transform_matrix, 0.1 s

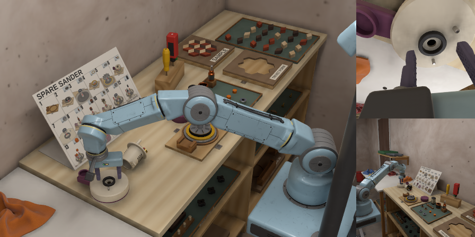R 640 374 890, 1 0 -100, -78 -62 -1, 56. Base. Camera -183 1172 1948, 44 -67 -60, -84 -54 -1
matrix: 0.619 -0.785 0.006 0.640 -0.785 -0.619 0.002 0.374 0.002 -0.006 -1.000 0.890; gripper: 0.056
base: 0.000 0.000 0.000

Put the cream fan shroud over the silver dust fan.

matrix: 0.620 -0.785 0.006 0.639 -0.785 -0.620 0.002 0.373 0.002 -0.006 -1.000 0.877
